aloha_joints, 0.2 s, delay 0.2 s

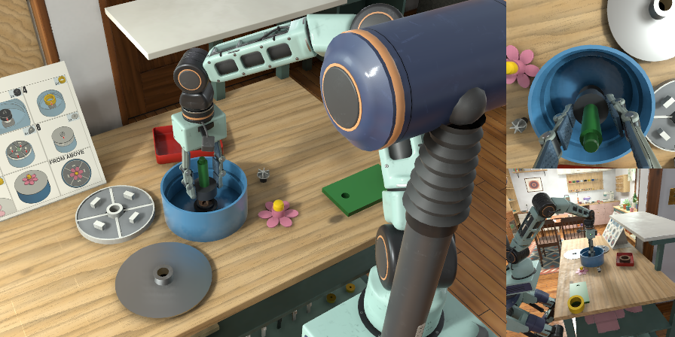R joints 29 41 65 98 -40 68 47, 502 140 87, -1 0 -100, 0 100 0, 53. Torso joints 221. Camera -370 543 932, 65 -40 -64, -53 -85 -1
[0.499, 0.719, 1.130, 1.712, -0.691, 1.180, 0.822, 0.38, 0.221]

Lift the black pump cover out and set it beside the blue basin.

[0.598, 0.582, 1.257, 1.689, -0.563, 1.305, 0.771, 0.31, 0.221]
